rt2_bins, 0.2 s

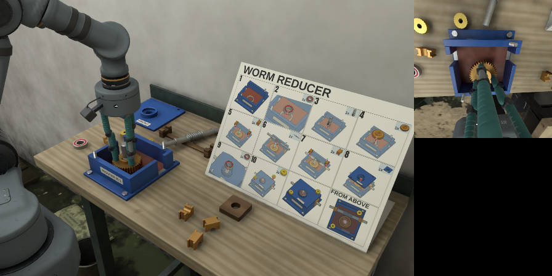R 403 71 56, 0 1 -100, 69 -73 -1, 39. Camera -104 -605 629, 65 53 -54, 62 -78 -1

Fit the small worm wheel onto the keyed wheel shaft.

0 128 128 127 128 128 128 152
